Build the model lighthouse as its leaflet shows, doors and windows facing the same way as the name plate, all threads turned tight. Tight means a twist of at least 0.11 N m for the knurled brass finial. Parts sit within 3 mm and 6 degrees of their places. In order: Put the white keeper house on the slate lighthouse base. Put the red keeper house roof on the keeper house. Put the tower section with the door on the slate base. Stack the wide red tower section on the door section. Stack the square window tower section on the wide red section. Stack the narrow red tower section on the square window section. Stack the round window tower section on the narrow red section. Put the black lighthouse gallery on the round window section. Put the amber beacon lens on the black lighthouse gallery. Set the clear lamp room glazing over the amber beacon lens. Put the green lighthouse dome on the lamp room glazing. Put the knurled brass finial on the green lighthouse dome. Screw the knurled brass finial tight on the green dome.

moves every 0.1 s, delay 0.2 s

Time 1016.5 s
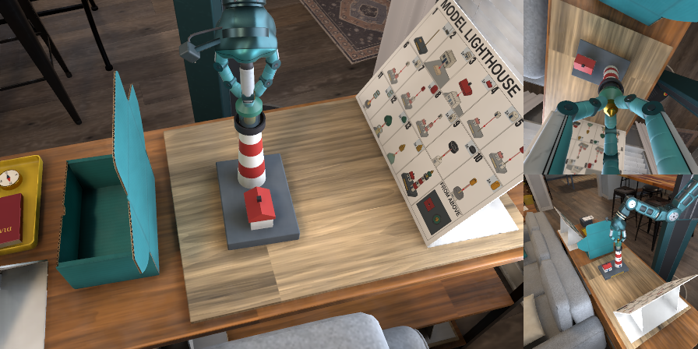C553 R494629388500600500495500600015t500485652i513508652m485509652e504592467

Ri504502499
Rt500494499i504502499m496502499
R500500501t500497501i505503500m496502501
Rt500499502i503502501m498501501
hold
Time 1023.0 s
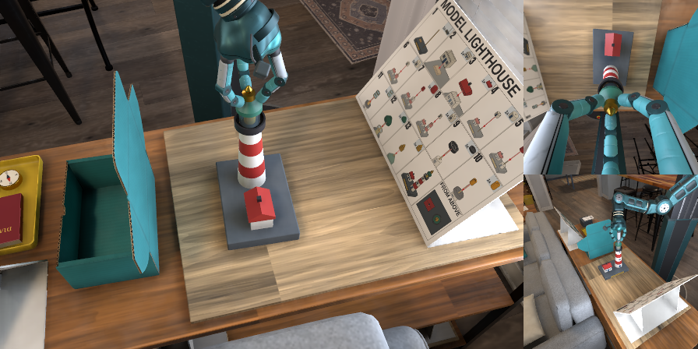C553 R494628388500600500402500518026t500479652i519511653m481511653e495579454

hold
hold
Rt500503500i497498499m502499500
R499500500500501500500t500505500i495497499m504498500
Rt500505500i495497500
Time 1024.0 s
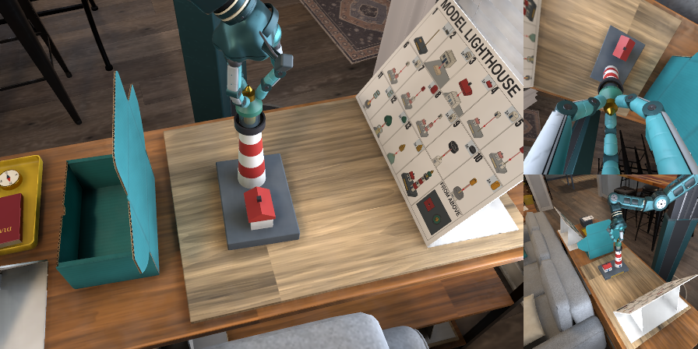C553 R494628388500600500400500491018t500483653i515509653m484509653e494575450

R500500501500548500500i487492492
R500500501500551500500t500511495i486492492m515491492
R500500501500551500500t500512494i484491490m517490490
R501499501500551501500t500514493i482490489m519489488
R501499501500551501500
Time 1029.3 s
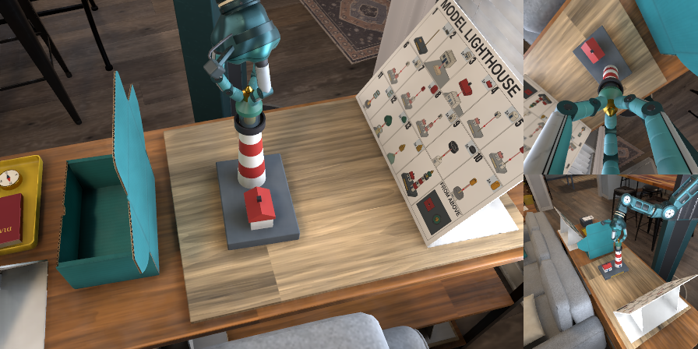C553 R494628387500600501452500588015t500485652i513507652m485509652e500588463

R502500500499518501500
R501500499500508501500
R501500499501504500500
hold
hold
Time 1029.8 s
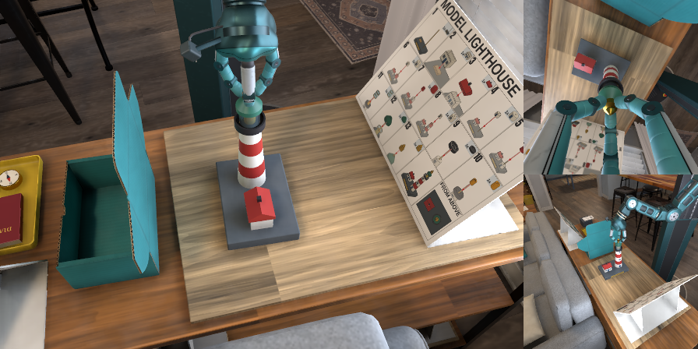C553 R494628388500600499494501600015t500484652i513508652m486508652e504592467

hold
Rt500493500i504502499m496502499
Rt500494499
Ri504502499
Rt500497500i504502499m495503500
Rt500500501i505503501m497502501
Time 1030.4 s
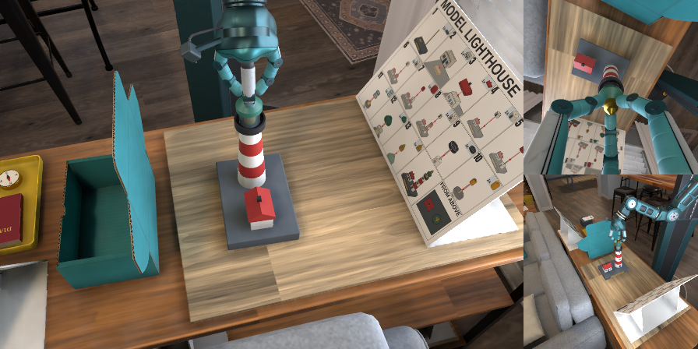C553 R494628388500600500495500600021t500480651i516509651m484509651e504592467

Ri503502501
Rt500501501
Ri500500501m500500501
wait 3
R500500500500478500500i498499500m502499500
R500500500500455500500t500502499i496498498m504498498
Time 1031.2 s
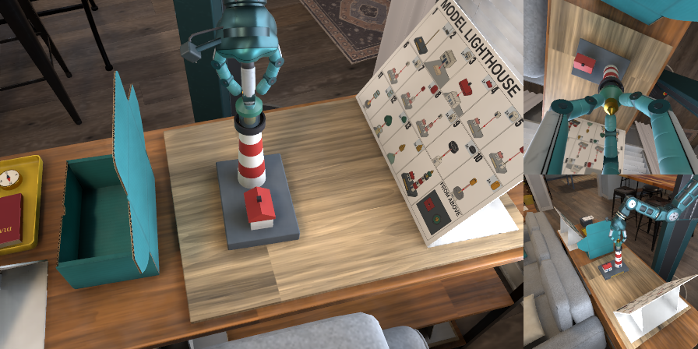C553 R494628388500600500495500600029t500479652i521512653m480512653e504592467

R499499500500447500500t500500501i498499500m502499500
R499499500500446499500
R499500499500446499500t500499501
R499500499500446499500
R500499500500446499500
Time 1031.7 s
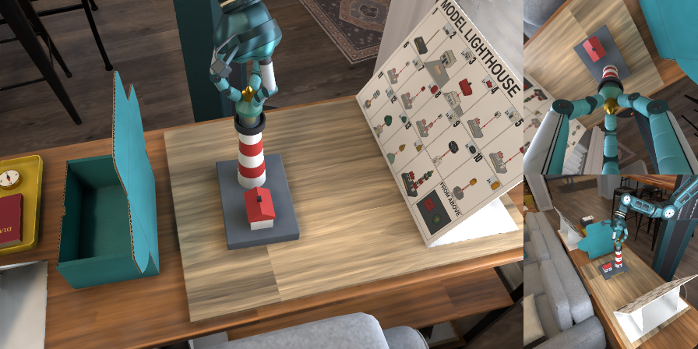C553 R494628388499600500437499578025t500479652i518510652m482510652e499587462

R500499500500450499500
R501499500500469499500
R501499500500489500500
R500500500500498500500
hold
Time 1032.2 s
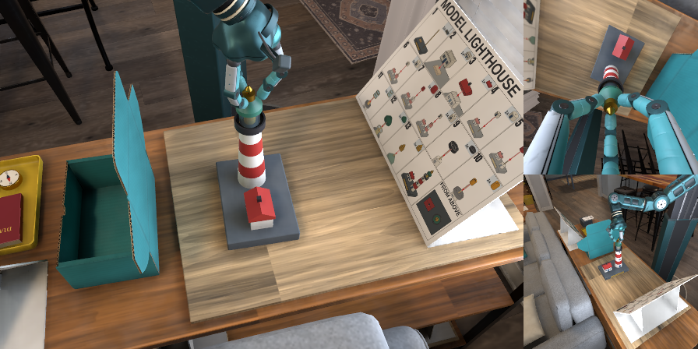C553 R494628388500600500400500491026t500479653i519511653m482511653e494575450

hold
R500500500500501500500t500504500i498499500m503499500
Rt500506500i496497500m505497500
R500500500500501500500t500506500
Rt500506500i495497500m501500500
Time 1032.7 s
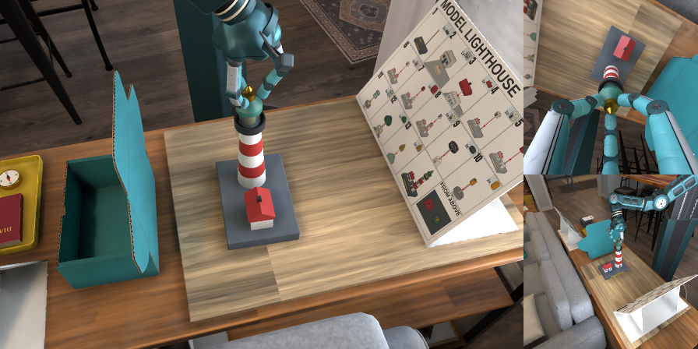C553 R494628388500600500401500490025t500479653i518511653m482510653e494574449

Rt500501499i495497500
R500500500500504501500t500506497i495497497m507496497
R499501500500521501500t500511494i489493493m514492493
R499501500500539500500t500513493i487493491m517490491
R499500500500549500500t500513494i486492492
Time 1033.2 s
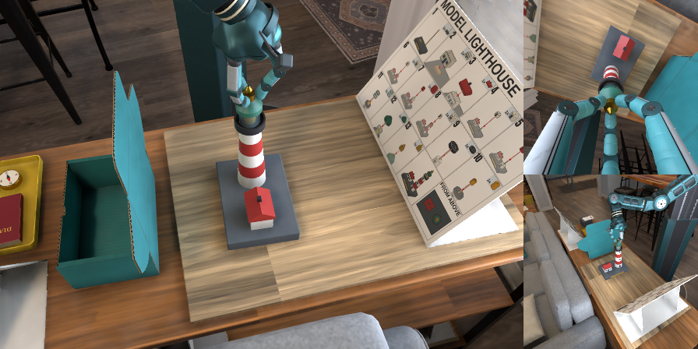C553 R494628388500600500400500493018t500483653i514508653m484509653e495575450

R499499501500551500500t500514493i485492491m518490490
R500499502500552500500t500515493i484491490m520488488
R501500501499552500500t500516492i483490490
R500500500499551501500t500517492
R499500500500549501500t500516492i480489489m517490490
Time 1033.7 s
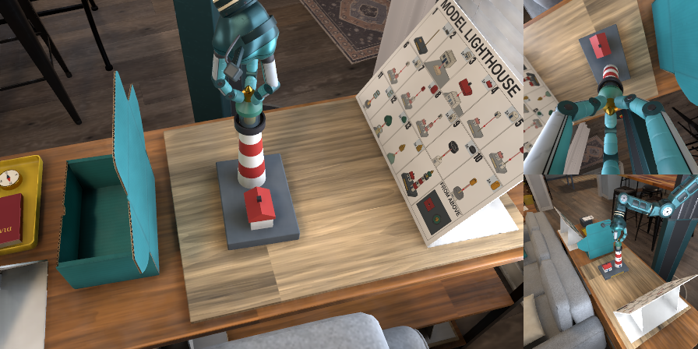C553 R494628388500600501422499563015t500484653i513508652m486508653e498587461

R500500500500535500500
R500499500499519501500
R499500500500508501500
R499500500500504501500
hold
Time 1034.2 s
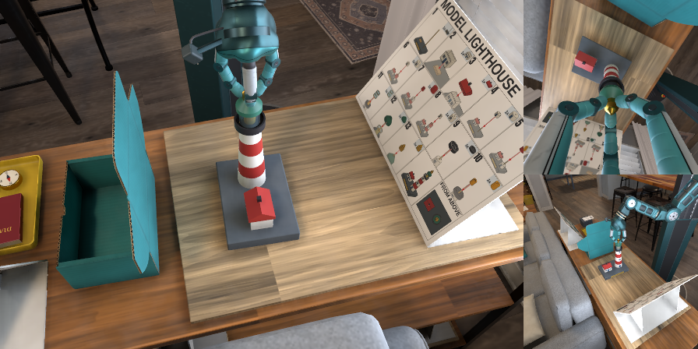C553 R495628388501600500492500600015t500485653i515509652m486508652e504592467

hold
Rt500497499i499500499m499501499
Rt500495499i504502500m496502500
hold
Rt500495498i504502499m496502499
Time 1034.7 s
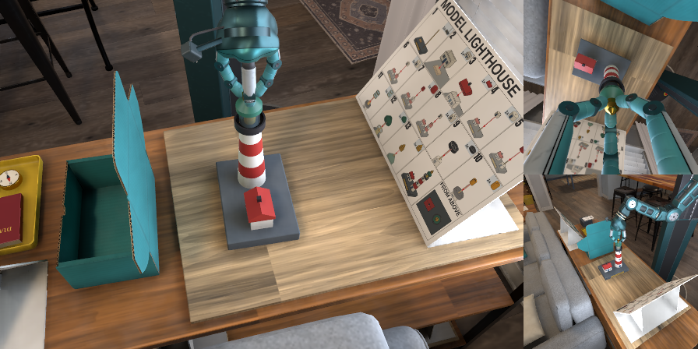C553 R495628387500600500495500600016t500485652i515509653m486508652e504592467

Rt500495500i504502500m496502499
Rt500497501i502501500m497502500
Rm498501501
Rt500501501
hold
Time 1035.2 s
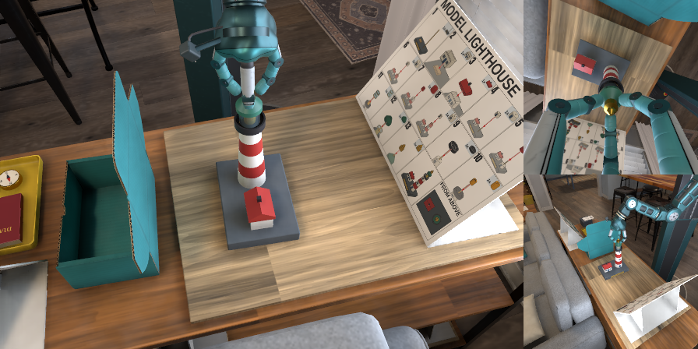C553 R494628388500600500495500600029t500478651i520512652m480511651e504592467

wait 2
R500500500500477500500i498499500m502499500
R500500500501455500500t500502499i497498499m504498499
R499499500500447500500t500500501i499499500m502499500
R499499500500446499500t500502500i497498499m503498499
R500500499500446499500t500499501i500500501m499500501
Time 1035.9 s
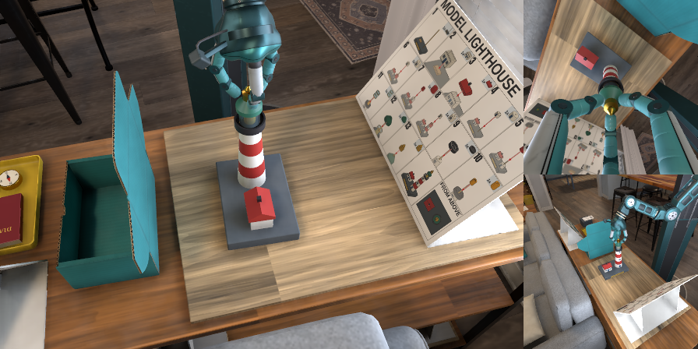C553 R494628388499600501464499593027t500479652i519511652m481511652e502590465

R500499499500446499500
R500499500500446499500t500499500
R500499500500450499500
R500499500500468499500
hold
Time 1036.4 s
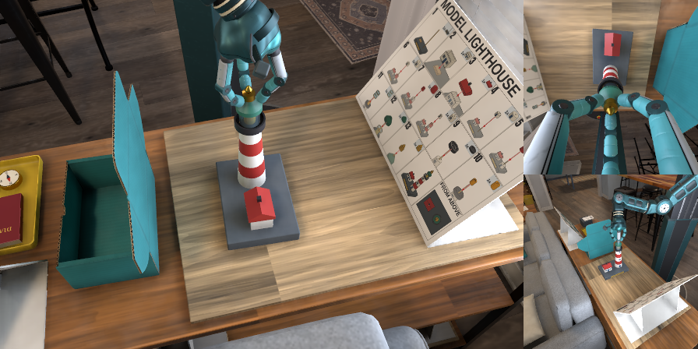C553 R494628388499600500404499528026t500479653i518511653m482511653e495579454

R500500500
hold
Rt500503500i497498500m503498500
Rt500505500i495497500m505497500
Rt500505500
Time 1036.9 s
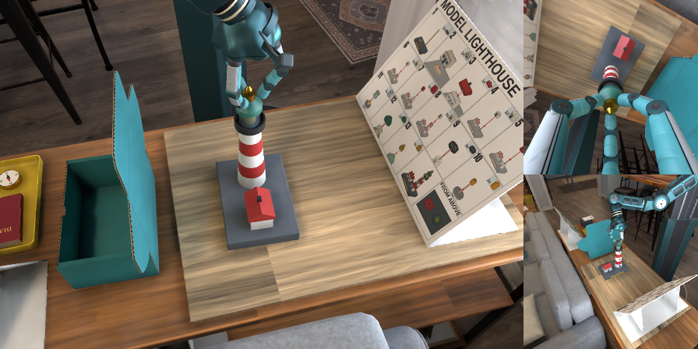C553 R494628388500600500401500490026t500479652i518511653m482511653e494574449

Rt500505500i495497500
R500500500500501500500t500501500i498499499m503498499
Rt500507497i491495495m510494495
R500500500500504500500t500511494i485492491m516491491
R500500500500521500500
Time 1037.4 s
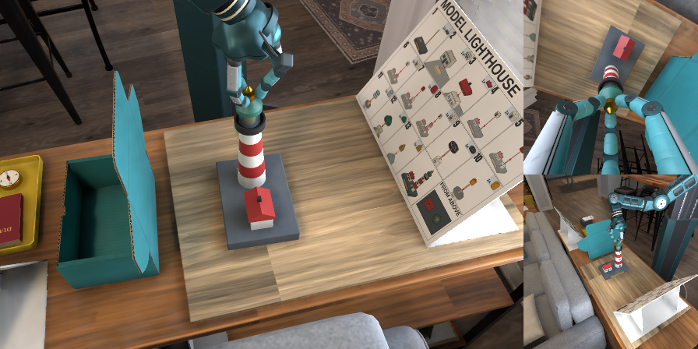C553 R494628388500600500400500491018t500483653i515508654m484509654e494574450

R500500500500539501500
R500500500500548501500t500511495i486492492
R500500501500551500500t500512494i484491491m517490490
R500500501500552500500t500513493i483490489m519489488
R501500500499551500500t500515492i482490489m519489488
